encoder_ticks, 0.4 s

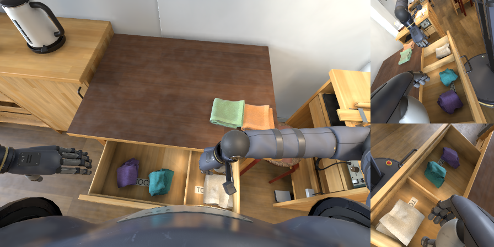R joints 47 42 -96 126 43 -71 7, 266 -114 851, -7 -43 -90, 12 89 -43, 33, tips 15 23 124, 21 71 125, 4 71 125, -12 72 122, -28 74 110. L joints 42 108 -86 128 126 -36 -93, 230 350 963, 0 0 -100, -18 98 0, 96, tips 15 22 118, 21 -115 119, 4 -115 120, -12 -116 116, -28 -113 96. Torso joints 804. Base. Head 0 62. Camera 114 0 1497, 47 0 -88, 0 -100 0
2585,2524,960,3476,2534,1239,2126,33,15,23,124,21,71,125,4,71,125,-12,72,122,-28,74,110,2524,3278,1066,3510,3476,1637,990,96,15,22,118,21,-115,119,4,-115,120,-12,-116,116,-28,-113,96,804,0,0,2048,2048,2753

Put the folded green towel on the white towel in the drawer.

2644,2537,1024,3396,2662,1299,2023,34,15,22,124,21,71,125,4,71,125,-12,72,122,-28,74,110,2524,3278,1066,3510,3476,1637,991,96,15,22,118,21,-114,119,4,-116,120,-13,-116,116,-28,-112,96,804,0,0,2048,2048,2753
